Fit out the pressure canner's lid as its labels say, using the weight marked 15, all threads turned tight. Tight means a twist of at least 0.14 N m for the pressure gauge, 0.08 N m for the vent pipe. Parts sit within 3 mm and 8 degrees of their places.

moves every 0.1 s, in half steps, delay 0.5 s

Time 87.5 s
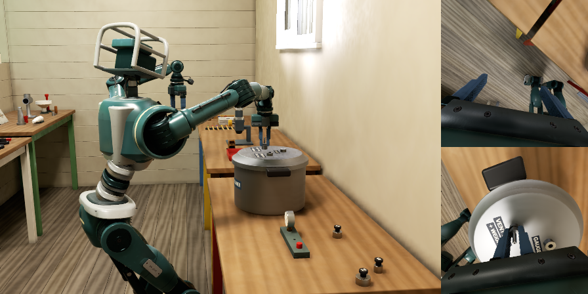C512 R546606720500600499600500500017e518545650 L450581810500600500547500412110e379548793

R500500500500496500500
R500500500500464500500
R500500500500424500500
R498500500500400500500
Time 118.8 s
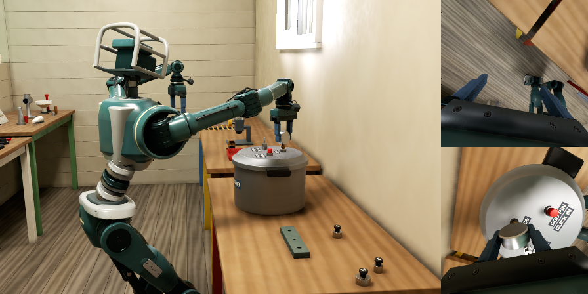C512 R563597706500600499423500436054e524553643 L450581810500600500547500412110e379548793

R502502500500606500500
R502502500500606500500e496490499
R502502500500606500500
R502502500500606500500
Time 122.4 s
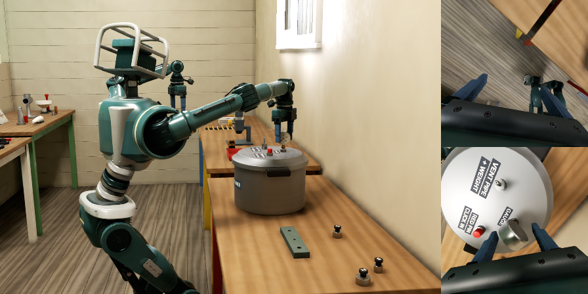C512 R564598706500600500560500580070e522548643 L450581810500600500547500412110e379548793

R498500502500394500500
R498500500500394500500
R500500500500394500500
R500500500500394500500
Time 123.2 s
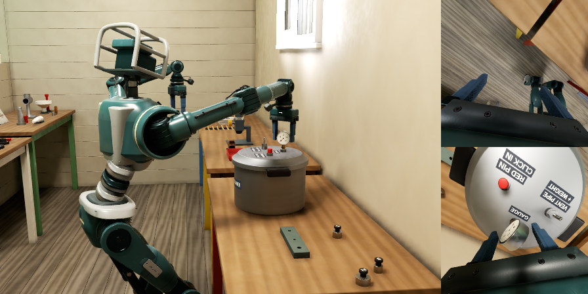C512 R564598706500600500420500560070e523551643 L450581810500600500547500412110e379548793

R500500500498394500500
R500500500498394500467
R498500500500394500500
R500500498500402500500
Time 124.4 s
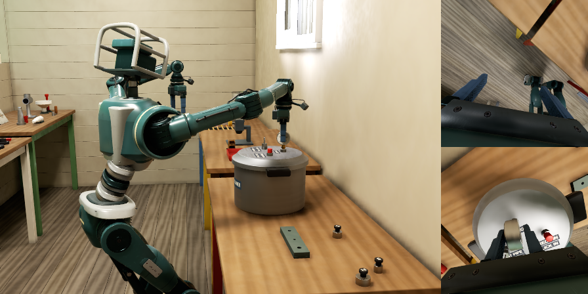C512 R563598706500600500483500401037e525554642 L450581810500600500547500412110e379548793

R500500500500544500500e498492502
R500500500500584500500
R500500500500604500500
R500500500500606500500
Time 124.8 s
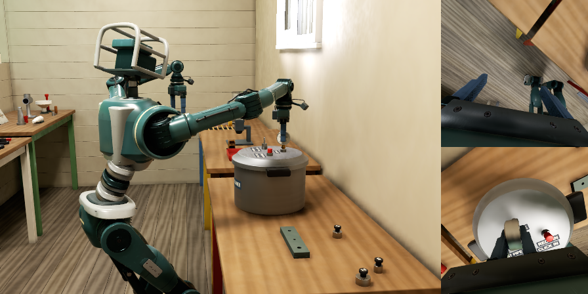C512 R563598706500600500483500401024e525554642 L450581810500600500547500412110e379548793

R500500500500608500500
R500500500500608500500
R502500500502606500500
R502500500502606500500
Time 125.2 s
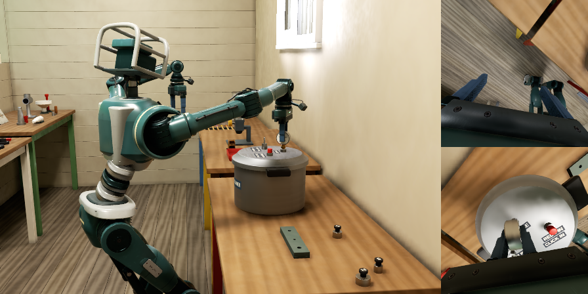C512 R563598706500600500453500412023e524553643 L450581810500600500547500412110e379548793

R502500500502608500500e498490500
R502500500502608500500
R502500500502608500500
R502500500502608500500
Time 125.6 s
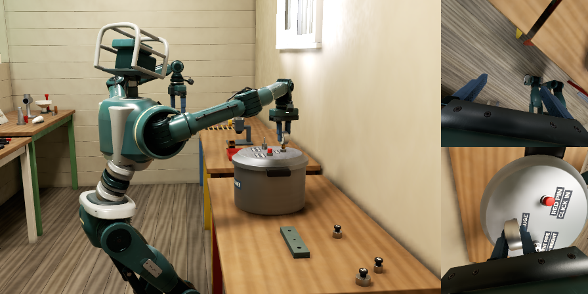C512 R563598706500600500404500472023e524553643 L450581810500600500547500412110e379548793

R502500500502608500500
R502500500502608500500
R502500500502606500500
R502500500502606500500e496486499
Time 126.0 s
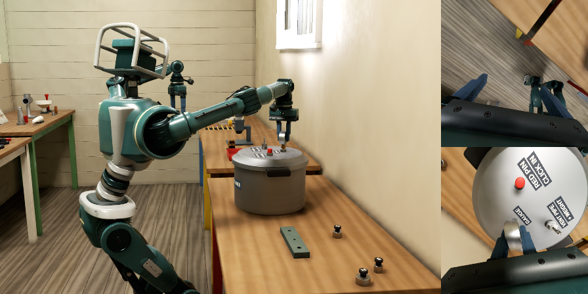C512 R564598706500600499412500548023e523551643 L450581810500600500547500412110e379548793

R502500500502608498500
R502500500502608498500
R502500500502608500500
R502500500500608500500
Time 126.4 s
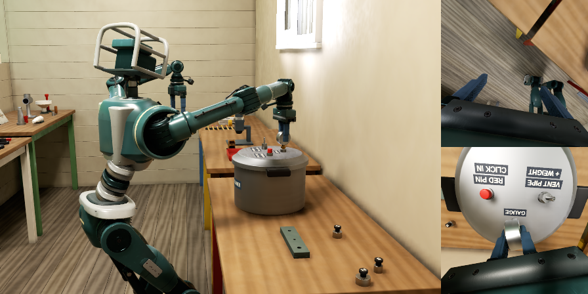C512 R564598706500600499474500596023e523550643 L450581810500600500547500412110e379548793

R502500500500606498500
R502500500502606498500
R502500500500608500500
R502500500500600500500
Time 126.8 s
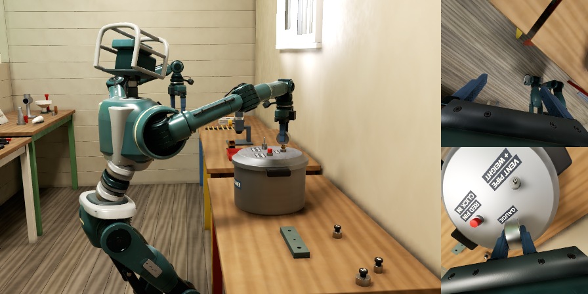C512 R564598706500600500550501586023e522548644 L450581810500600500547500412110e379548793

R502498500500564498500
hold
hold
hold
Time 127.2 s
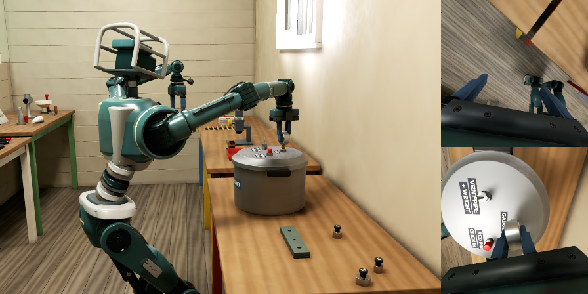C512 R563598706500600500597500525023e522546644 L450581810500600500547500412110e379548793

R502498500500500498510
hold
hold
R500502500500498500500
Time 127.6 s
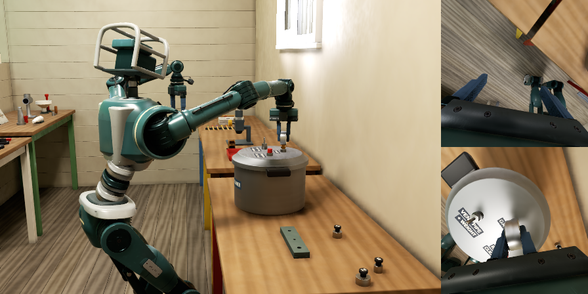C512 R563598706500600500597500477023e521545644 L450581810500600500547500412110e379548793

R500502500500476500538
R500500500500434500500
R500500500500404500500
R500500500500396500500
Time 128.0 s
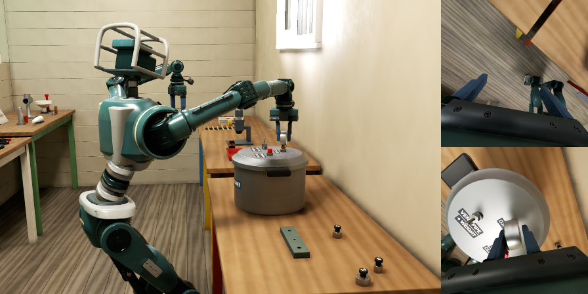C512 R564598706500600500597500476033e521545644 L450581810500600500547500412110e379548793

R500500500500396500500
R500500502500394500500
R500502500498394498500e500502502
R500502500498394498500
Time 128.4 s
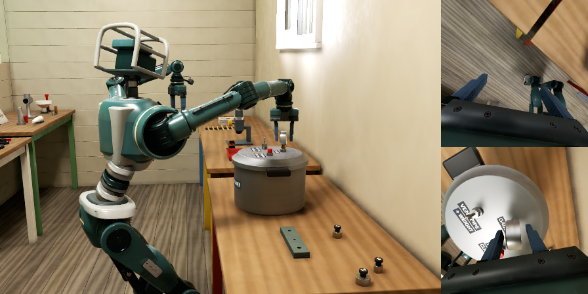C512 R564598706500600500600500499051e521546643 L450581810500600500547500412110e379548793

R500500502500394500500
R500500502500394500500
R500500502500394500500
R500500500500394500500
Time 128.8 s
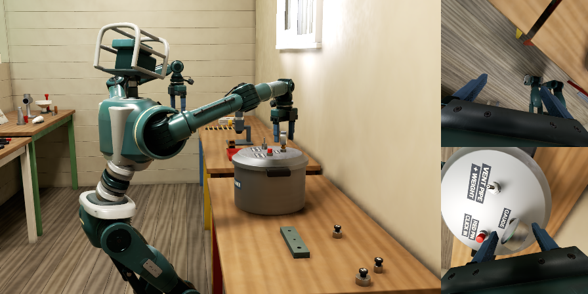C512 R564598706500600500572500569071e522548643 L450581810500600500547500412110e379548793

R500500500500394500500
R500500500500394500500
R498500500500394500500
R498500500500394500500
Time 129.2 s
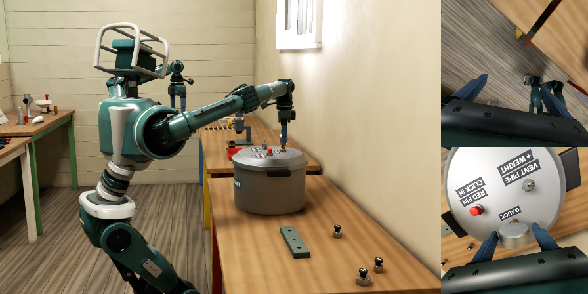C512 R564598706500600500502500600071e523549643 L450581810500600500547500412110e379548793

R500500500500394498500
R500500500500396498500
R498500500500394500500
R498500500498394500500e498498500
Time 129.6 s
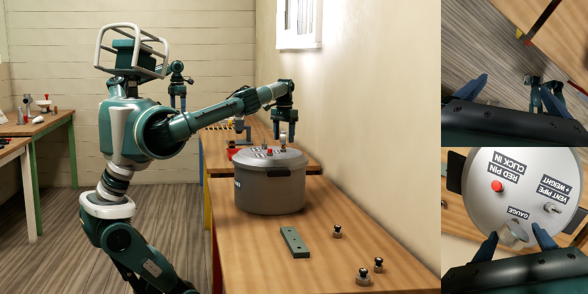C512 R564598706500600500431500572071e523551643 L450581810500600500547500412110e379548793

R500500500498394500500
R500500500500394500500
R500500498500394500500
R500500498500394500500
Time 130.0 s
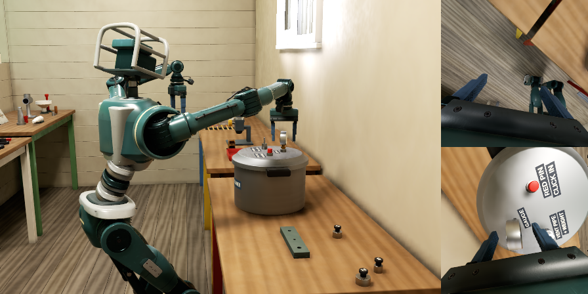C512 R564598706500600500400500502071e524552643 L450581810500600500547500412110e379548793

R500500500500418500500
R500502500500460500500
hold
hold
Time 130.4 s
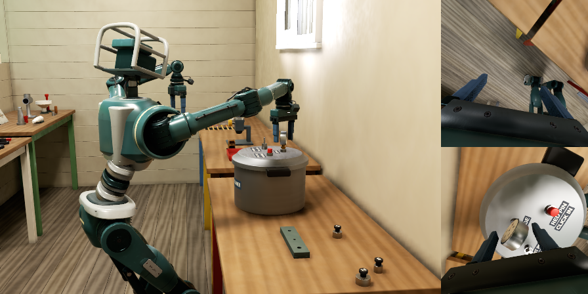C512 R563598706500600500428500431071e524553643 L450581810500600500547500412110e379548793

R500500500500500500460
R500500500500500500460
R500500500500502500460
R500498500500502500460
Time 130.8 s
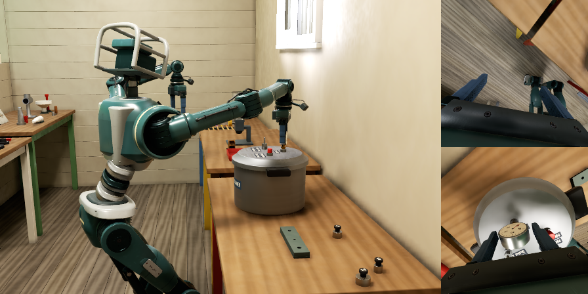C512 R563598706500600500477500403071e525554642 L450581810500600500547500412110e379548793

R500498500500500500490
R500498500500500500490
R500498500500524500490
R500500500500564500500
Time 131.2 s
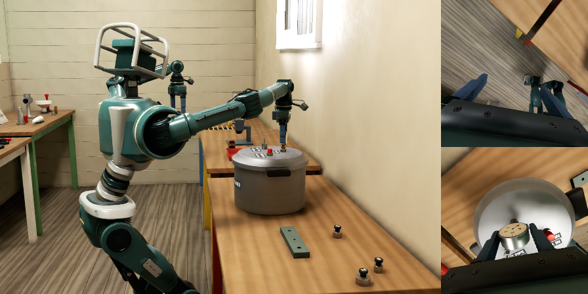C512 R563598706500600500477500403057e525554642 L450581810500600500547500412110e379548793

R500500500500594500500
R500500500500604500500
R500500500500606500500
R500500500500606500500
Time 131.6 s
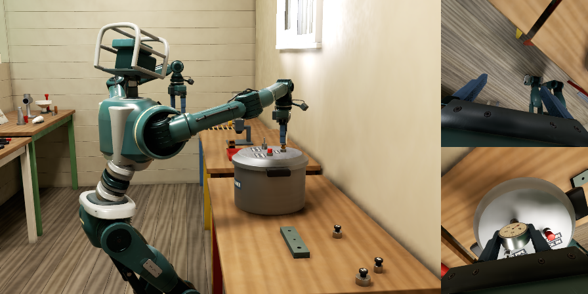C512 R563598706500600500475500403054e525554642 L450581810500600500547500412110e379548793

R500498500500606500500e497490503
R500498500502606500500
R502498500502606500500
R502498500502606500500
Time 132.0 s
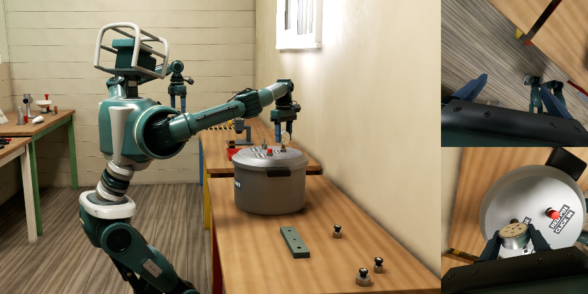C512 R563598706500600500419500441054e524553642 L450581810500600500547500412110e379548793

R502498500502606500500
R502498500502606500500
R502498500502606500500
R502498500502606500500e496488501
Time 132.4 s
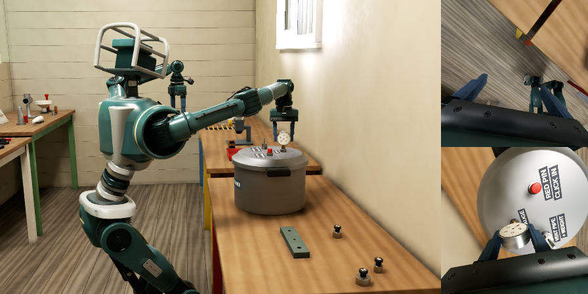C512 R563598706500600500400500505054e524552643 L450581810500600500547500412110e379548793

R502498500502606500500
R502498500502606500500
R502498500502606500500
R502498500502606500500
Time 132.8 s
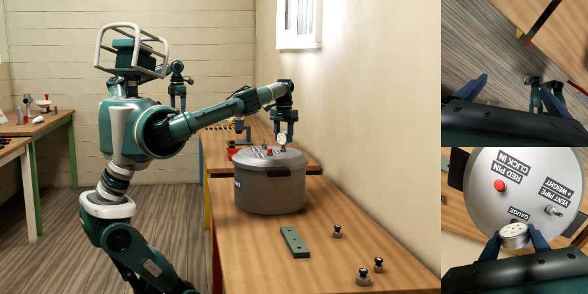C512 R564598706500600499441501581054e524551643 L450581810500600500547500412110e379548793

R502498500502606500500
R502498500502606500500
R502498500502606498500
R502498498502606498500e495484497
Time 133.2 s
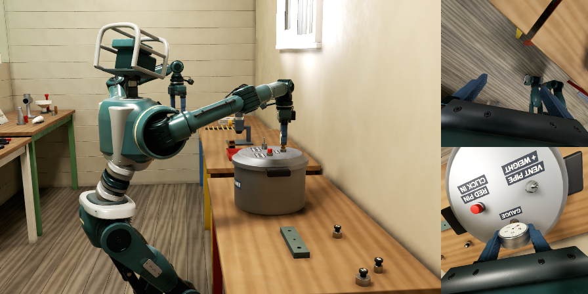C512 R564598706500600499515501599054e523549643 L450581810500600500547500412110e379548793

R502498498502606498500
R502498498502606498500
R502498500502582498500
R502498498500540498500
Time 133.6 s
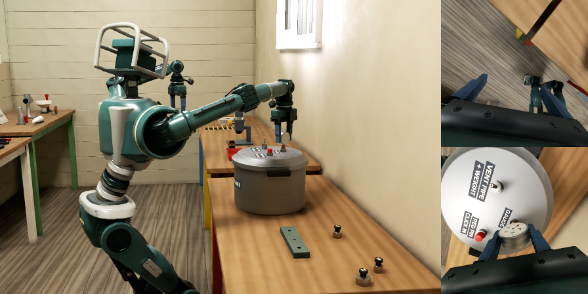C512 R563598706499600499581501559054e522548644 L450581810500600500547500412110e379548793

hold
hold
R502498498500500498510
hold
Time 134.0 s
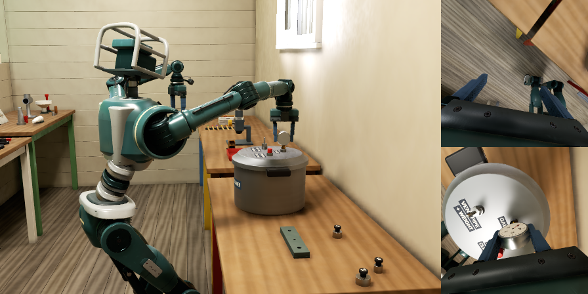C512 R563598706499600500599501487054e521546644 L450581810500600500547500412110e379548793

hold
hold
R500502502500492500506
R500500500500456500500
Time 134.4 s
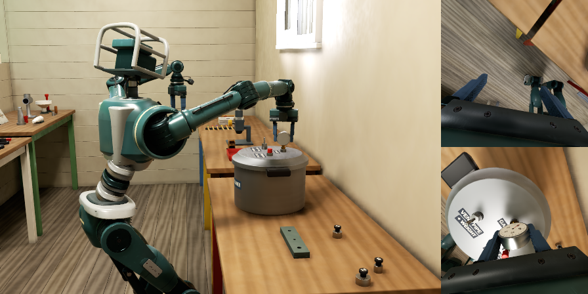C512 R563598706499600500597501477054e521545644 L450581810500600500547500412110e379548793

R500500500500416500500
R500500500500398500500
R500502500500394498500
R502500502500394498500
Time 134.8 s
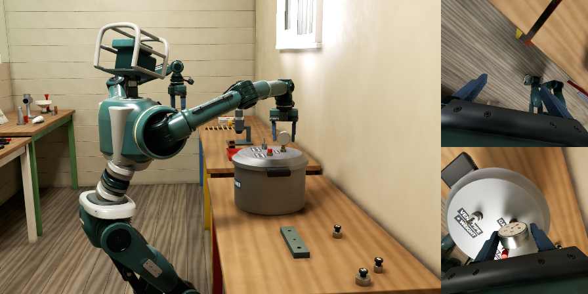C512 R564598705500600500597500477069e521545643 L450581810500600500547500412110e379548793

R500500502500394500500
R500500502498394500500
R500500500498394498500
R500500502500394500500
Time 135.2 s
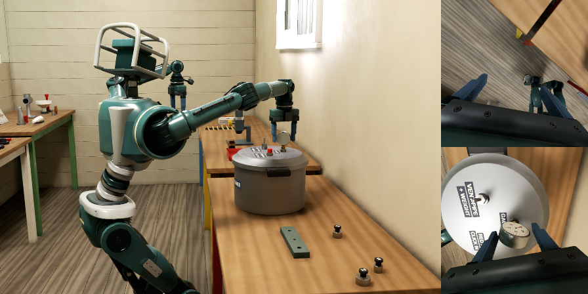C512 R564598706500600500593500536070e522547643 L450581810500600500547500412110e379548793

R500502500500394500500
R500502500500394500500e500500498
R500500500500394500500
R498498502500394500500
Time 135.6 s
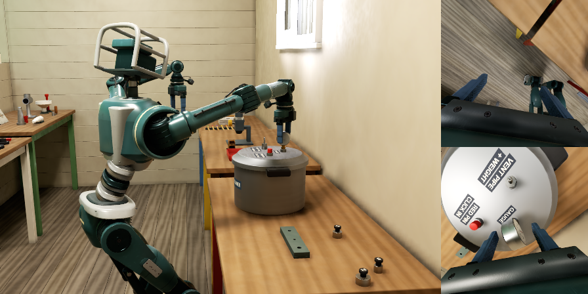C512 R564598706500600500540500592070e523549643 L450581810500600500547500412110e379548793

R498500500500396500500
R500500500500396500500
R500500500500394498500
R498500500500394500500
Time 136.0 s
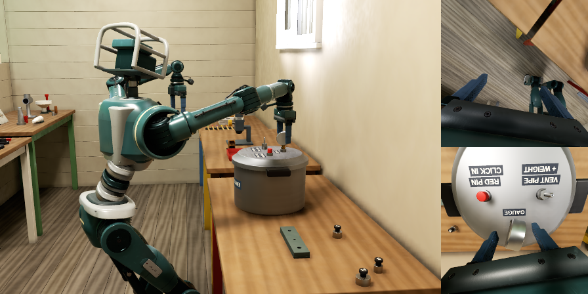C512 R564599706500600500473500596070e523550643 L450581810500600500547500412110e379548793

R498500500500394500500
R500500500500394500500
R500500500500394500500
R500500498500394500500
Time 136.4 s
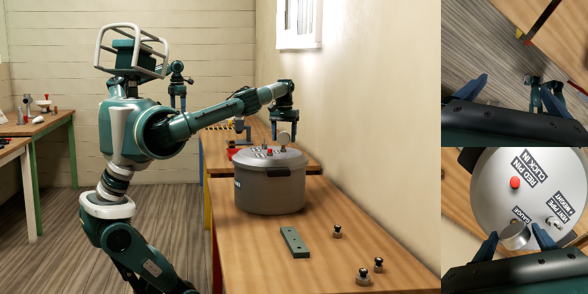C512 R564598706500600500413500549070e524551643 L450581810500600500547500412110e379548793

R498500498500396500467
R500500500500396498500
R500502500500402498500
R500500500498438500500
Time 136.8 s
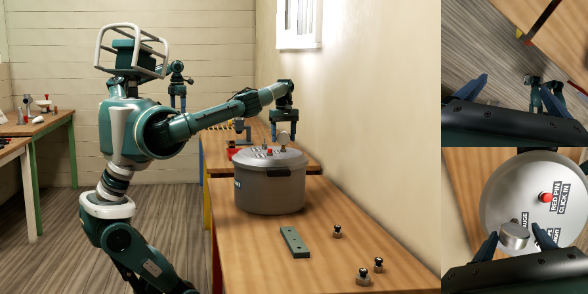C512 R563598706500600500407500463070e524553643 L450581810500600500547500412110e379548793

R500500498498476500500
hold
R500500500500500500460
R500500500500500500460
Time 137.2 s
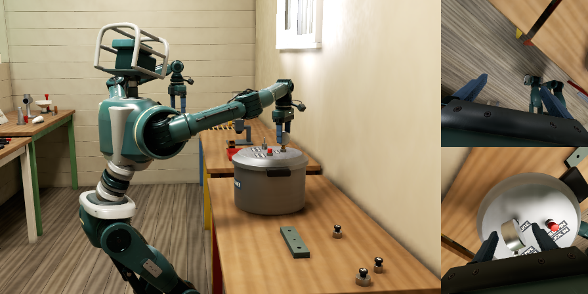C512 R563598706500600500459500409070e525554642 L450581810500600500547500412110e379548793

R500500502500500500460
R500500500500502500463
R500500500
R500500500500500500500
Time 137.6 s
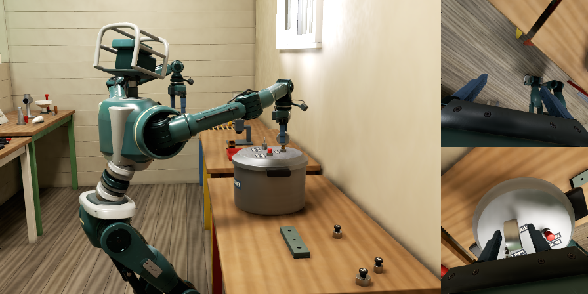C512 R563598706500600500477500403051e525555642 L450581810500600500547500412110e379548793

R500500500500506500500
R500500500500544500500e498492500
R500500500500584500500
R500500500502604500500
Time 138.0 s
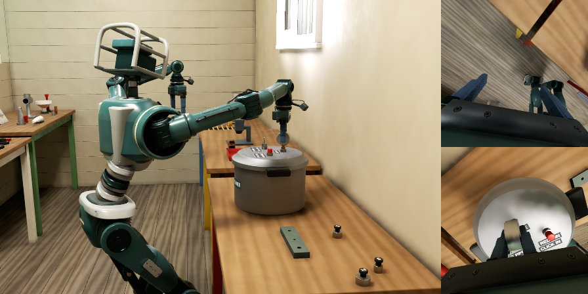C512 R563598706500600500477500403024e525555643 L450581810500600500547500412110e379548793

R500500500502608500500
R500500500502610500500
R500500502502608500500
R500500502502608500500
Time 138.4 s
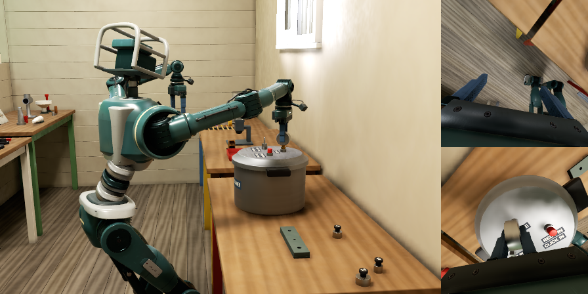C512 R563598706500600500464500407023e524554643 L450581810500600500547500412110e379548793

R502500502502608500500
R502500500502608500500e498488498
R502500500502608500500
R502500500502610500500
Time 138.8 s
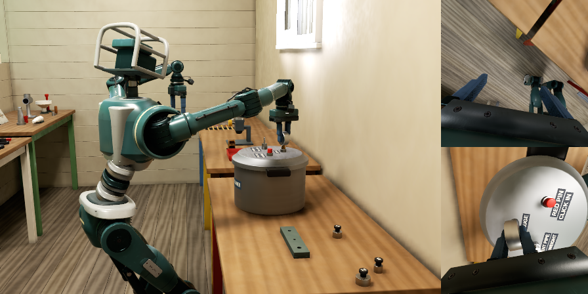C512 R563598706500600499409500460023e524553643 L450581810500600500547500412110e379548793

R502500500502610500500
R502500500502608498500
R502500500502608498500
R502500500502608498500
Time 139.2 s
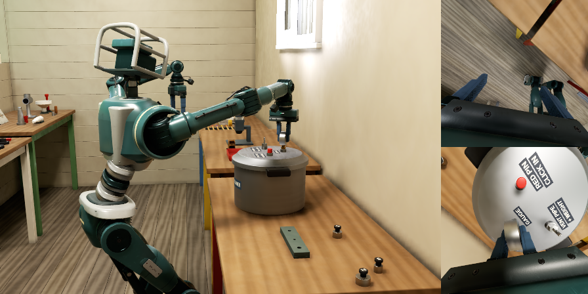C512 R563598706500600499411500546023e524552643 L450581810500600500547500412110e379548793

R502500500500606498500
R502500500500594498500
R502500500502580498500
R502500500500566498500
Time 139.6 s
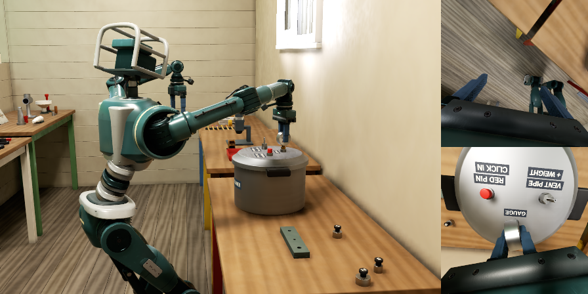C512 R564598706499600500472500596023e523550643 L450581810500600500547500412110e379548793

R502500500500552498500
R502500500500540498500
R502500500500532500500e496492501
R502500500500518500500
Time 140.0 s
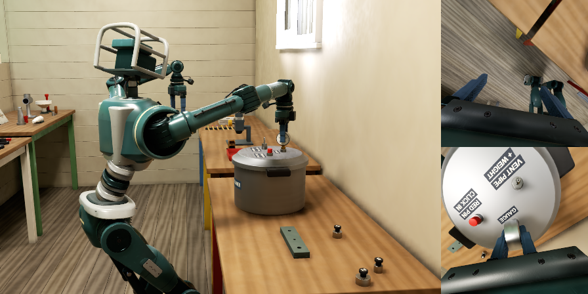C512 R564598706499600500537500593023e523549643 L450581810500600500547500412110e379548793

hold
R502500500500502498500
hold
hold
